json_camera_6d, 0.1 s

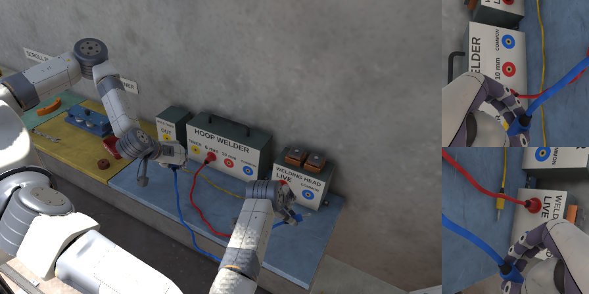R 196 199 908, 65 63 41, -17 -41 90, 15, tips 14 31 124, 24 62 126, 6 62 125, -10 42 56, -22 42 51. L -156 61 1080, -12 32 94, -99 7 -15, 16, tips 15 -32 124, 23 -63 125, 6 -62 125, -10 -43 56, -22 -42 51. Base. Camera 853, 1 -79 -62
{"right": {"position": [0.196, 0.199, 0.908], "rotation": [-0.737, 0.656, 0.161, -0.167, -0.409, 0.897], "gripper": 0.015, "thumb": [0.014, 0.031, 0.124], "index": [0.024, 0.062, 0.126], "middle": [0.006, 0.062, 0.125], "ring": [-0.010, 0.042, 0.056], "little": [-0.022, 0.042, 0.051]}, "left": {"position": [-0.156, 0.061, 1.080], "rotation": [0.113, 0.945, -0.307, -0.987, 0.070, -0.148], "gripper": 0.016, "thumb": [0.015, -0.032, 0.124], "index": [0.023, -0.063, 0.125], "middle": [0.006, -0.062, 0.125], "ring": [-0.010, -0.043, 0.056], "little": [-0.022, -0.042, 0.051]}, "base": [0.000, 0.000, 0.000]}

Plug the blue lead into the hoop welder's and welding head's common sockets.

{"right": {"position": [0.205, 0.187, 0.923], "rotation": [-0.669, 0.743, 0.025, -0.315, -0.313, 0.896], "gripper": 0.001, "thumb": [0.017, 0.056, 0.115], "index": [0.022, 0.049, 0.121], "middle": [0.005, 0.050, 0.120], "ring": [-0.010, 0.043, 0.056], "little": [-0.021, 0.041, 0.051]}, "left": {"position": [-0.099, 0.065, 1.074], "rotation": [-0.033, 0.945, -0.326, -0.998, -0.050, -0.042], "gripper": 0.001, "thumb": [0.017, -0.053, 0.116], "index": [0.022, -0.052, 0.121], "middle": [0.005, -0.052, 0.121], "ring": [-0.010, -0.043, 0.056], "little": [-0.022, -0.042, 0.051]}, "base": [0.000, 0.000, 0.000]}
